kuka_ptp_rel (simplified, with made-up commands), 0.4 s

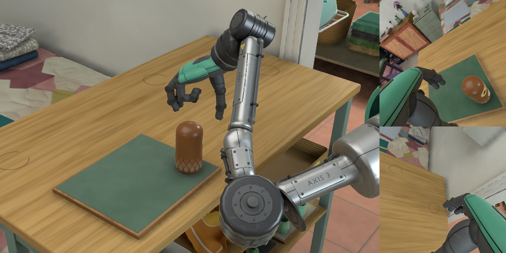R joints 115 9 -70 65 -114 96 -129, 594 15 355, 0 0 -100, 100 0 0, 96, tips 15 -12 123, 21 106 124, 4 106 125, -13 107 122, -28 104 102. L joints 7 70 30 130 54 -109 57, 400 423 206, 0 -1 -100, -78 -63 0, 76, tips 15 -2 124, 24 -92 125, 6 -93 125, -10 -40 66, -22 -39 59. Torso joints 241. Camera -471 880 753, 77 -39 -52, -44 -90 3

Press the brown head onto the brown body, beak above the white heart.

R: PTP_REL {A1 -0.01, A2 0.08, A3 0.03, A4 -0.02, A5 0.02, A6 -0.03, A7 -0.08}
L: PTP_REL {A1 -4.11, A2 -0.94, A3 5.48, A4 1.41, A5 0.92, A6 0.00, A7 -2.06}
L: GRIP(76.1)
